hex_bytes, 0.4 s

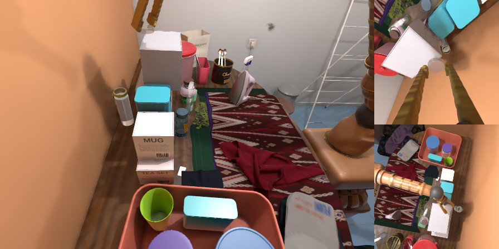R -153 192 746, -41 87 27, -54 0 -84, 61. Camera 735, 4 70 71, 100 -6 0

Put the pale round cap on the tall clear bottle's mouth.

63BA46BAD7CF7FB7A1A01
